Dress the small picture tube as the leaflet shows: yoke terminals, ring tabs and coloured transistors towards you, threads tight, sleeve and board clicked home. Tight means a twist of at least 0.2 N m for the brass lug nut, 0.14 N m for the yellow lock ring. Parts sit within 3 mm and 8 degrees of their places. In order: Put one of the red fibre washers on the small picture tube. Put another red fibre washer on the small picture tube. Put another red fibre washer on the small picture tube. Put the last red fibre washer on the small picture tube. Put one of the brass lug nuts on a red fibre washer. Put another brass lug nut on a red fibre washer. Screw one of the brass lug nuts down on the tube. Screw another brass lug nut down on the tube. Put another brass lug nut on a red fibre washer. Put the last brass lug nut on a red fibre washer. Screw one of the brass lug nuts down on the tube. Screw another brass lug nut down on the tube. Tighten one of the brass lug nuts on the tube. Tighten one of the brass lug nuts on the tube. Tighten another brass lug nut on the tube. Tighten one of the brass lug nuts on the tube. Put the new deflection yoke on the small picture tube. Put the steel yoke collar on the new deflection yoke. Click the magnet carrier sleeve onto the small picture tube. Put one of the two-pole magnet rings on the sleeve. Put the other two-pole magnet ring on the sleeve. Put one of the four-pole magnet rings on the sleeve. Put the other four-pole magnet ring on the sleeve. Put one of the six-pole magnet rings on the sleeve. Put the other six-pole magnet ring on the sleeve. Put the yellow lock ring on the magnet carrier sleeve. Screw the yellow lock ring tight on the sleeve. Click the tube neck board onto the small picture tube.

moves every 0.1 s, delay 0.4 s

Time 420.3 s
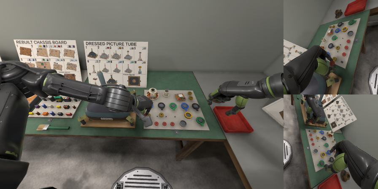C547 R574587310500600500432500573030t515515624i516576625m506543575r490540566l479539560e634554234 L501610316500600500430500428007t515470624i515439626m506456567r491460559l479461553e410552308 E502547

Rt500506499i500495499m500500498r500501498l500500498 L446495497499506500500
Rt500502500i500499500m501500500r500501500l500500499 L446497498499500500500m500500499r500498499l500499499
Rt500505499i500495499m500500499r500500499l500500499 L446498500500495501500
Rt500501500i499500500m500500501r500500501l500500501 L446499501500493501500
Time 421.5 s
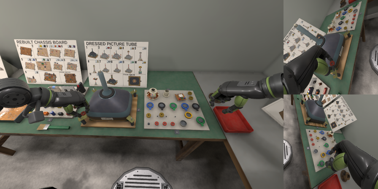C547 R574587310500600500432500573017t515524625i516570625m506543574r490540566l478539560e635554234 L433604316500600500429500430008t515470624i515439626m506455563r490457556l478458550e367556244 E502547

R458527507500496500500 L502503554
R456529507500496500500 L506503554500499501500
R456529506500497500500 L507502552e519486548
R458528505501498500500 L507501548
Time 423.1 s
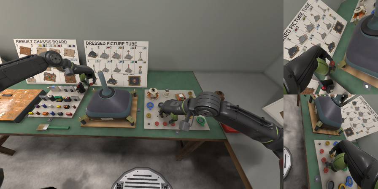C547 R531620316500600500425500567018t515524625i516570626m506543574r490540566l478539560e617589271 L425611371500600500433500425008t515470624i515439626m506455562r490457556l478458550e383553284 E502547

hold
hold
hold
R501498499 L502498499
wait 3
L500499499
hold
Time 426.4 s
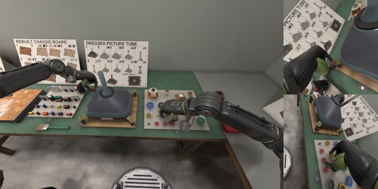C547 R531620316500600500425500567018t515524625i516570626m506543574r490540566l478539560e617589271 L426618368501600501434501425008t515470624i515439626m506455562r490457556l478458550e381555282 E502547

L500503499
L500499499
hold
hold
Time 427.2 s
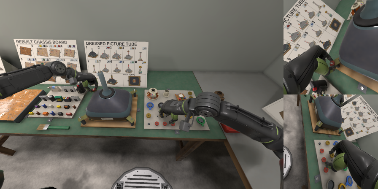C547 R531621316500600500425500567018t515524625i516570626m506543574r490540566l478539560e617589271 L426620368501600501434501425008t515470624i515439626m506455562r490457556l478458550e382556283 E502547

R499516499 Lt500497499i500504499
R499519500 Lt500501500i500499500
R500518500 Lt500503500i500497500
R500513500 Lt500504500i499495500
R500508499 L501498499t500501500i499497500m500500502r500501502l500501501
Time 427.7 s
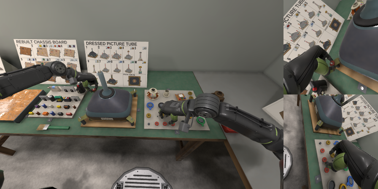C547 R531623316500600500425500567018t515524625i516570626m506543574r490540566l478539560e617590271 L426620368501600501434501425008t515470624i515439626m506455562r490457556l478458550e382556283 E502547

L501492499t500505500i499493500
L500486499t500503500i500495500m500501507r500503504l501502505
L500484499m500501504r500502505l501501504
L501487499m500503505l501502504
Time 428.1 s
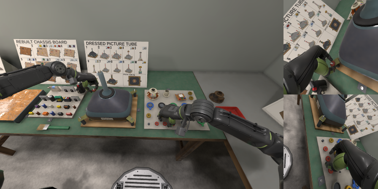C547 R530630316500600500425500567018t515524625i516570626m506543574r490540566l478539560e617593268 L426620368501600501434501425013t515473624i515435626m506455562r490457556l478458550e382556283 E502547

L501491499m500501504l500501504
L500494500m500501504r500500502l500500504
Lr500500502
Lm500499502r500500502
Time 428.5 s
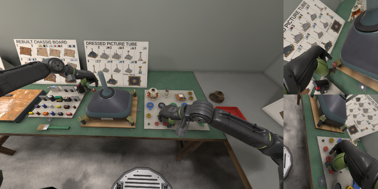C547 R530631316500600500425500567018t515524625i516570626m506543574r490540566l478539560e617593268 L426615368501600501434501425019t515476624i515429626m506456568r490460561l479460555e381554282 E502547

Lr500500502
Lr500500502
Lm500499501
R501501500
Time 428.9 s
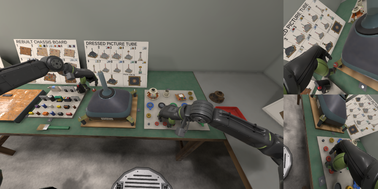C547 R530630316500600500425500567018t515524625i516570626m506543574r490540566l478539560e617593268 L426614368501600501434501425018t515477624i515429626m507457573r490460564l478461559e381554282 E502547

R501502500
R500502499
R500502499
R500502499
R501502499
R501499499
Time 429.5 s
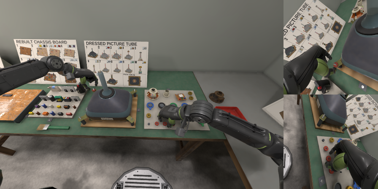C547 R530631316500600500425500567018t515524625i516570626m506543574r490540566l478539560e617593268 L426614368501600501434501425019t515477624i515429626m507456574r490460566l478460559e381554282 E502547

hold
hold
R500499499
hold
hold
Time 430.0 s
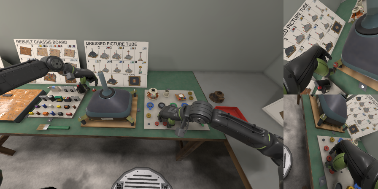C547 R530632316500600500425500567018t515524625i516570626m506543574r490540566l478539560e616594268 L426614368501600501434501425019t515477624i515429626m507456574r490460566l478460559e381554282 E502547

Rt500506500i500495500
R500500499
Rt500506500i500494500
Rt500501500i500494500
Ri500494500
Ri500494500
Ri500493500
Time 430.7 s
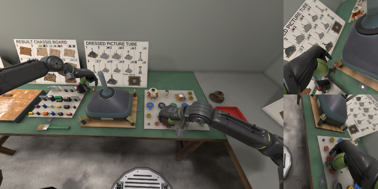C547 R530632316500600500425500567013t515527625i516567626m506543574r490540566l478539560e616594268 L426614368501600501434501425019t515477624i515429626m507456574r490460566l478460559e381554282 E502547

Rt500506499i500496499
Rt501511497i502492497m500500498r500500498l501500498
Rt501516496i502488495m500500497r500500497
R501499498t501515496i502487495l501501497
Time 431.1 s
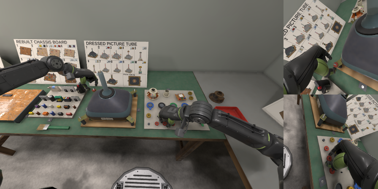C547 R530632316500600500425500567010t515527625i515561626m506543574r490540566l478539560e616594268 L426614368501600501434501425019t515477624i515429626m507456574r490460566l478460559e381554282 E502547

R501493498500497500500t501513497i502488496m500500497r500500497
R500485499500494500500i502489496m500500497r500500497l501500497
R500476500500491500500t501512497m500500497r500500497l500500498
R499470501500488500500m500500497r500500497l500500498
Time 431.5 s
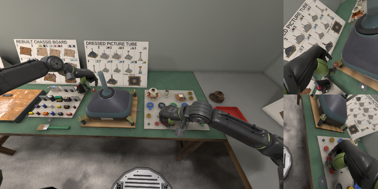C547 R530632316500600500425500567008t515529625i516560626m506543573r490540565l479539558e616594268 L426614368501600501434501425019t515477624i515429626m507456574r490460566l478460559e381554282 E502547

R496465506500486500500m500500497r500500497l500500498
R490463512500484500500
R481468523500487500500i501490497m500500497r500501497l500501498
R474476532499492500500m500500497l500501498
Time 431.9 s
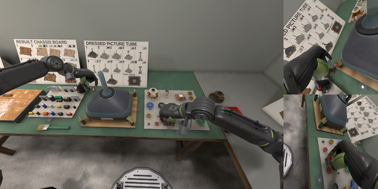C547 R530626316500600500420500560008t515529625i516560626m506544569r490540561l479540555e617591270 L426614368501600501434501425019t515477624i515429626m507456574r490460566l478460559e381554282 E502547

R470487537499496500500
R469494540500498501500m500501498r500501499l500501499
R468497541
R468498541
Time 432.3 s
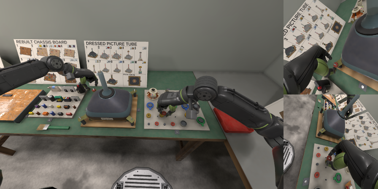C547 R526612322500600500410500543008t515529625i516560625m506544566r490540558l479540553e612586281 L426614368501600501434501425019t515477624i515429626m507456574r490460566l478460559e381554282 E502547

R468498541501500500500t500511497r499502499
R469498541
R471498538501500500500
R474498535
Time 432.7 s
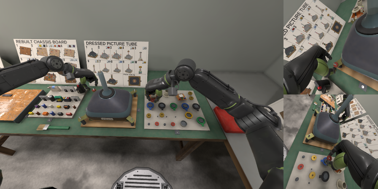C548 R512609339500600499408500538008t515529625i515560626m507545563r490542556l478541551e595585295 L426614368501600501434501425019t515477624i515429626m507456574r490460566l478460559e381554282 E502547

R479500529502499501500
R484503522
R490505514
R495507508
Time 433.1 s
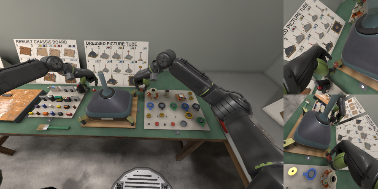C548 R498608357501600499407501538008t515530625i515560626m507545563r490543556l478542551e577581305 L426614368501600501434501425019t515477624i515429626m507456574r490460566l478460559e381554281 E502547

R499505503
R500503500
R501501499
R501500499
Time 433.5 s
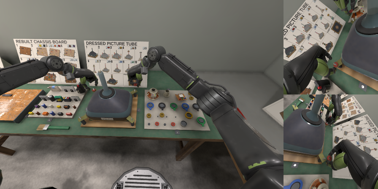C548 R491609367500600500407500536008t515530625i515560626m507545563r490543556l478542551e565578309 L426614368501600501434501425019t515477624i515429626m507456574r490460566l478460559e381554281 E502547

hold
hold
hold
R501499498
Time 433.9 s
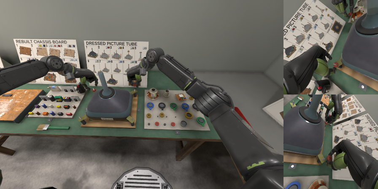C548 R490611368500600500407500537008t515530625i515560626m507545563r490543556l478542551e564578309 L426614368501600501434501425019t515477624i515429626m507456574r490460566l478460559e381554281 E502547

R501500496
R501501495
R501501495
R500501496501500500500
R500501496
R501502496
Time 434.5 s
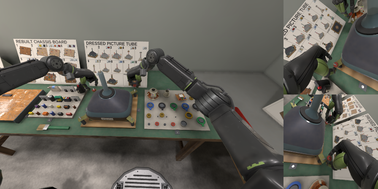C548 R490612367500600500407500537008t515530625i515560626m507545563r490543556l478542551e565579308 L426614368501600501434501425019t515477624i515429626m507456574r490460566l478460559e381554281 E502547

R502503496
R502504497
R501504498
R500504499
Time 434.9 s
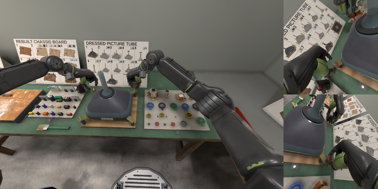C548 R490613366500600501407500537008t515530625i515560626m507545563r490543556l478542551e565580308 L426614368501600501434501425019t515477624i515429626m507456574r490460566l478460559e381554281 E502547

R500504500
R500503501
R500502501
R500502500
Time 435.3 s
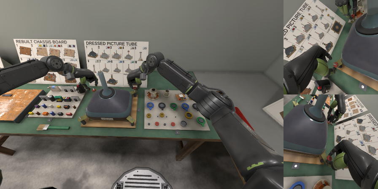C548 R490615365500600501407500537008t515530625i515560626m507545563r490543556l478542551e566581307 L426614368501600501434501425019t515477624i515429626m507456574r490460566l478460559e381554281 E502547

R501503499
R501504499
R502504499
R501504499
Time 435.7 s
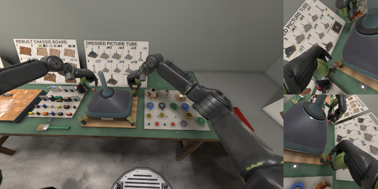C548 R490617366500600501407500537008t515530625i515560626m507545563r490543556l478542551e565582307 L426614368501600501434501425019t515477624i515429626m507456574r490460566l478460559e381554281 E502547

R501503499
R501503498
R501503499
R501499499
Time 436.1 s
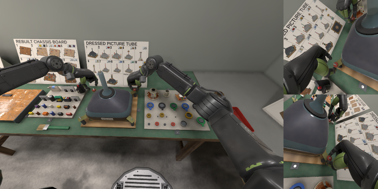C548 R490619366500600501407500537008t515530625i515560626m507545563r490543556l478542551e565583307 L426614368501600501434501425019t515477624i515429626m507456574r490460566l478460559e381554281 E502547

hold
R501499499
hold
hold
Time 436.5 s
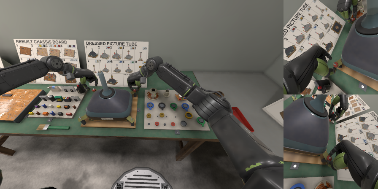C547 R490620366500600501407499537008t515529625i516560626m507545563r490543556l478542551e565584307 L426614368501600501434501425019t515477624i515429626m507456574r490460566l478460559e381554282 E502547

hold
Rt501509498i502490497 L501490498
Rt501504499i501496499 L500481495
Rt500499500i500501500 L499477486
Rt500498500i500503500 L498478475500501500500
Rt500496500i499505500 L496485462500502500500
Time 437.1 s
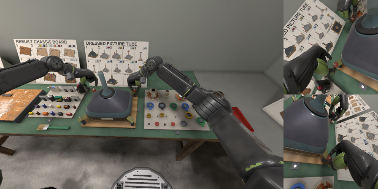C548 R490620366500600501407499537008t515530625i515560626m507545563r490543556l478542551e565584307 L426614367501600501434501425019t515477624i515429626m507456574r490460566l478460559e381554281 E502547

R501498499t500499500i499503500m500500501r500499501l500500501 L494494451499503500500
R501490499t500496500i499506500m500500502r500499502 L493499446499503501500
R501481499i500506500m500500504r500498504l500499501 L494499445499503501500
R503472498m500499504r500499503l501498504 L496499445499503500500
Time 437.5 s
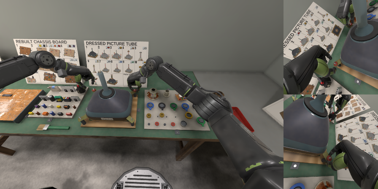C548 R490620366500600501407500537011t515527625i516562626m507545563r490543556l478542551e565584307 L425605360501600501433502426019t515477624i515429626m507456574r490460566l478460559e378551276 E502547

R507467495500501500500m500497505r500499507l501499503 L500499446499503500500
R520468487500503500500m500498505l501499505 L512500449499504500500
R534474479500505500500m500500506l501499504 L526500455499505500500
R544483475500505500500m500500502r500500502l501499504 L540499468499506501500
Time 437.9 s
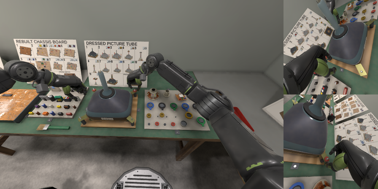C547 R490615366500600501407500537018t515524625i515569626m507545566r490541559l478541552e566582307 L422604337500600501430501429019t515477624i515429626m507456574r490460566l478460559e370554257 E502547

R546489473499506500500m500501502l500500502 L549499481499506500500
R547492473499506500500m500501501 L554500491499506500500
R547491472499506500500r500500501e545500477 L555499496500505500500e508489545
R547491471499506500500e544497474 L555499497500505500500e514486550
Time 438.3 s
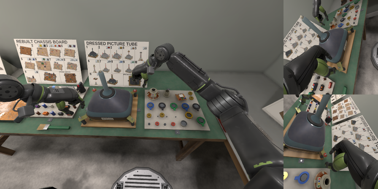C547 R500602360500600502409499542019t515523625i515571626m507543572r490541565l479539558e575579307 L429604317500600501426500433019t515477624i515429626m507456574r490460566l478460559e367557241 E502547

R547491471499506500500 L555499497500505500500e519485554
R547492471499506500500 L555501497500504499500
R547492472499506500500 L555500499501501499500
R547491472499506500500 L555501500500496500500
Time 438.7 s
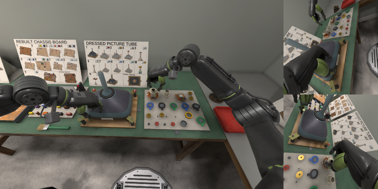C547 R520598348500600501413499550019t515523625i515571626m507543574r490541566l478539559e595580298 L452604314499600500420499439019t515477624i515429626m507456574r490460566l478460559e369554255 E502547

R547491471499506500500 L555503501500492500500
R546492471499506500500 L555504501501489499500
R546492472499505500500 L554506501501488499500
R546491472499505500500 L553509502500489499500e562502540
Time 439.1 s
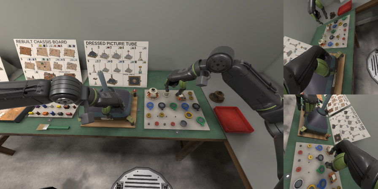C547 R540594337500600501418499558019t515523625i515571626m507543574r490541566l478539560e612579284 L475604313499600500418500442019t515477624i515429626m507456574r490460566l478460559e379548279 E502547

R545491472500506500500 L551513502500490500500
R542491473500506500500 L543520501
R537492476499505500500 L535525500501498499500
R529493480499504499500 L524525501
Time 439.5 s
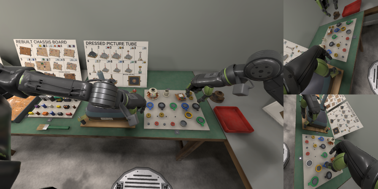C547 R560591324500600501424499564019t515523625i515571626m507543574r490541566l478539560e626573264 L499607314500600500428500430019t515477624i515429626m507456574r490460566l478460559e402548302 E502547

R523494485500503499500 L515522501
R516496489500502500500 L508516500
R511497493 L503511500
R506498496500501500500 L500507500
